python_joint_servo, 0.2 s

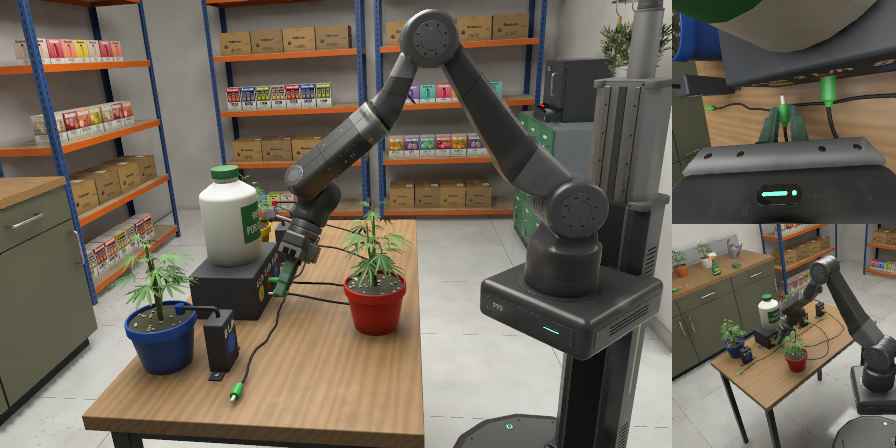R joints 37 47 80 46 37 -23, 566 -316 50, 57 12 -82, -58 -64 -50, 14. Torso joints 442. Base. Camera 985 547 513, -52 -79 -32, -82 56 -5
arm.servo_j([0.645, 0.825, 1.402, 0.811, 0.644, -0.410])
arm.gripper.move(0.014)
torso.move(0.442)
base.move(0.000, 0.000, 0.000)

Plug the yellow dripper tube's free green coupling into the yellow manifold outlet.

arm.servo_j([0.647, 0.837, 1.376, 0.811, 0.648, -0.408])
arm.gripper.move(0.000)
